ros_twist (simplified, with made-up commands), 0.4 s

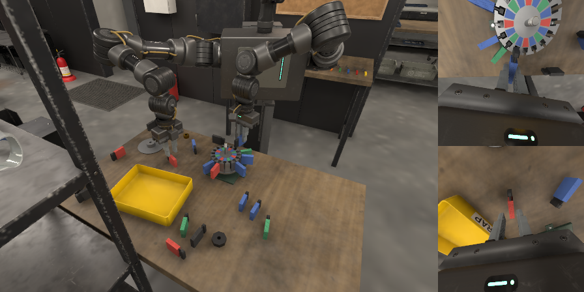R 410 -355 72, 0 0 -100, -78 63 0, 25. L 364 -76 117, 0 0 -100, -63 -78 0, 11. Base. Camera 1118 -101 641, -80 -7 -60, -8 100 -1

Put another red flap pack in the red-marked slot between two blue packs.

right_twist: {linear: {x: -0.002, y: 0.000, z: 0.000}, angular: {x: 0.00, y: -0.01, z: -0.19}}
right_gripper: {position: 0.025}
left_twist: {linear: {x: 0.000, y: -0.001, z: -0.001}, angular: {x: 0.00, y: 0.00, z: -0.20}}
left_gripper: {position: 0.000}
cmd_vel: {linear: {x: 0.000, y: 0.000}, angular: {z: 0.000}}
